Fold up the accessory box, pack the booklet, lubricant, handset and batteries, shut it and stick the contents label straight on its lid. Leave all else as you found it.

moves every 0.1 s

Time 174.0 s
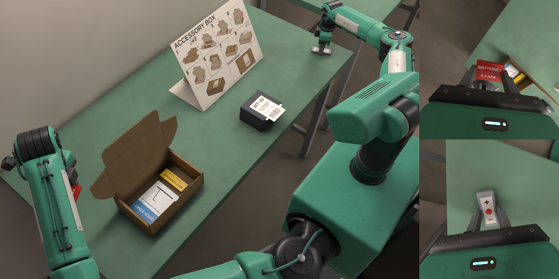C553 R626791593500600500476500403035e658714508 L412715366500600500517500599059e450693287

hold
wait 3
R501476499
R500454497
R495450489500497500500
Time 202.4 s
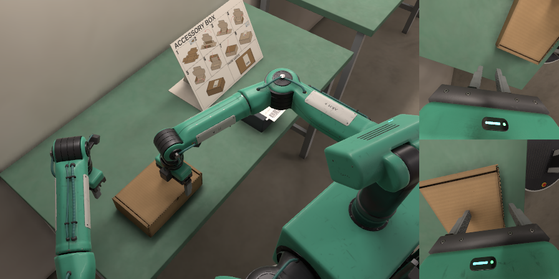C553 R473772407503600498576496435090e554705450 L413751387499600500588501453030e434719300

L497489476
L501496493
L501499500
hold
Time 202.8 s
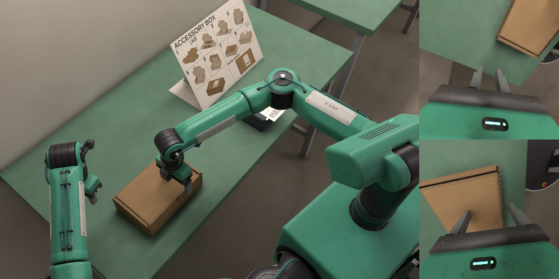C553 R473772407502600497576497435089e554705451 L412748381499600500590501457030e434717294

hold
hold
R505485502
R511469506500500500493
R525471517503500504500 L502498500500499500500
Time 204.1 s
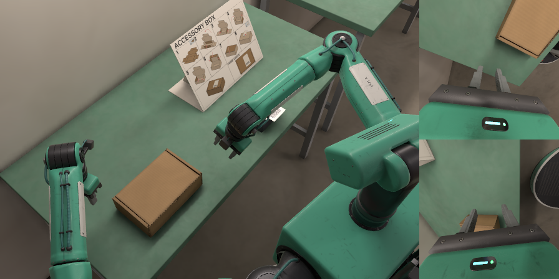C553 R514760437476595521572532438057e602692478 L412748381500600500590500457030e434717294

R549496535508500509494
R548496534508500509500e571502508
R549495534508500509493e575503502
R549495534508500509500e578509496
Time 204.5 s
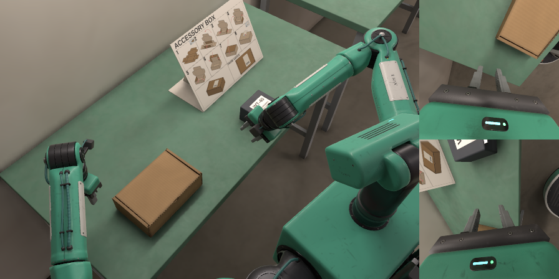C553 R533759450464588530567547443044e634693481 L412748381500600500590500457030e434717294

R549495535508500510494e582513488
R549496535508500510500e581514479
R549496534508501509494
R548495533508501509500
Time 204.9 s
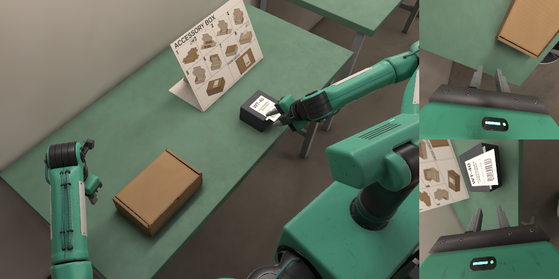C553 R556757466451576542558565450032e670699473 L412748381500600500590500457030e434717294

R546498532508500509500
R534512523506500507500
R519525513503500504500
R508521506
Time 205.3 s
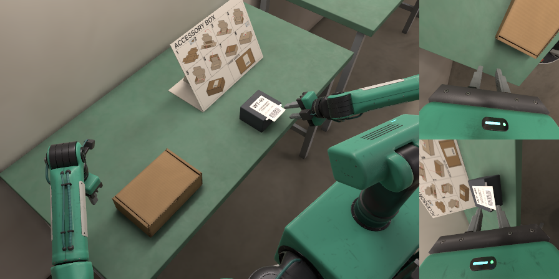C553 R571761476443567548551574456032e692705459 L413748381499600500591501457030e434717294

R502508502501500500497
R501501500
hold
hold
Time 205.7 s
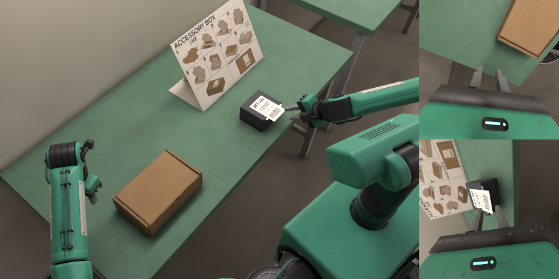C553 R572764477443567548551575457029e693706458 L412748381500600500590501457030e434717294

hold
hold
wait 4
R500500498
hold
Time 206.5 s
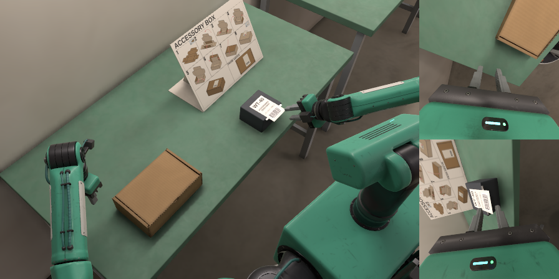C553 R571764477443567548551575457029e693706458 L412748381499600500590501457030e434717294

hold
R500499499
hold
R499500500500500500496
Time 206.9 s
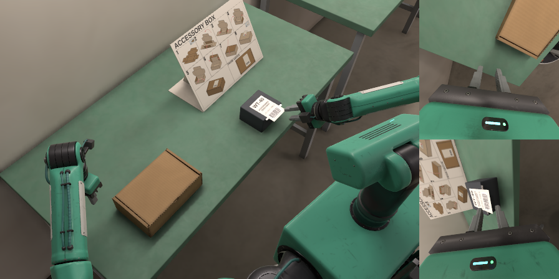C553 R571764477443567548551575457029e692706458 L412748381500600500590501457030e434717294

R494508503
R488515505500500500497
R486518506
R486517506e478500516
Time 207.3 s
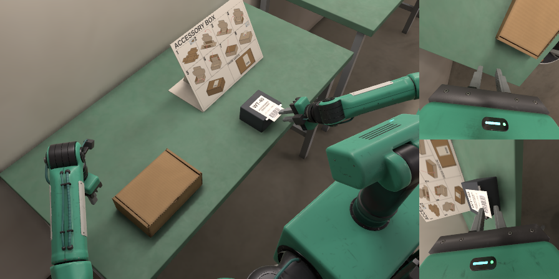C553 R566771480443567548551574457022e687707463 L412748381500600500590501457030e434717294

R490513505
R493507505500499501489
R496502504
R497498503500500500496
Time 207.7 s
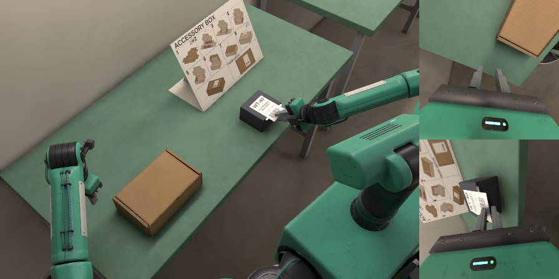C553 R563773481442566548551575457011e682707466 L412748381499600500590501457030e434717294

R496494503
R495492504
R494489505
R496490502500500500495
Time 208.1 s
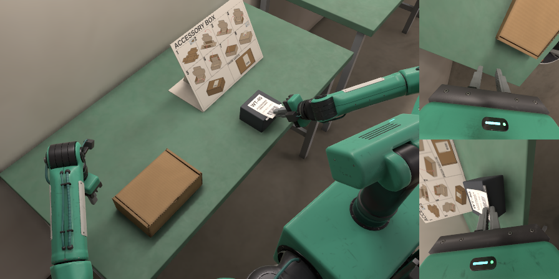C553 R561770483443567548551575457005e681706467 L412748381500600500590500457030e434717294

R499493500
hold
hold
hold
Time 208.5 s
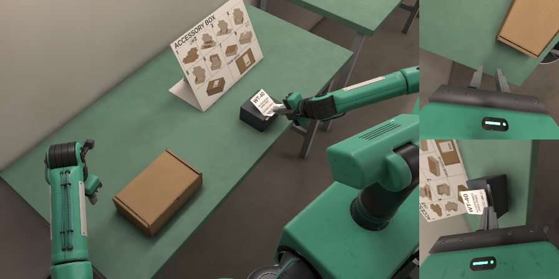C553 R561768484442566548550575457001e681705467 L412748381499600500590501457030e434717294

R499489501
R496476503
R495469504
R494468503
